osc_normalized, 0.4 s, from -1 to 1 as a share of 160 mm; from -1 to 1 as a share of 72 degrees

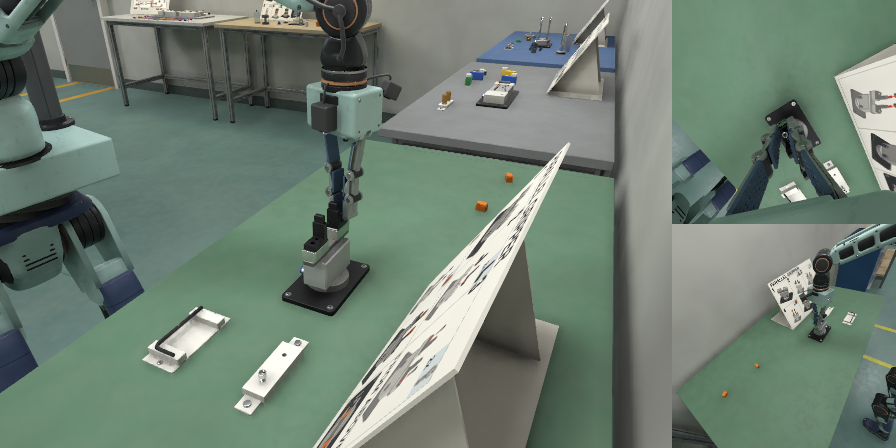R 595 251 122, 0 0 -100, 99 -12 0, 15. Base. Camera 995 -299 455, -53 70 -48, 80 60 0

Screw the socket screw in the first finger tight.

[-0.036, -0.015, -0.001, 0.000, -0.001, 0.672, 0.78, 0.000, 0.000, 0.000]
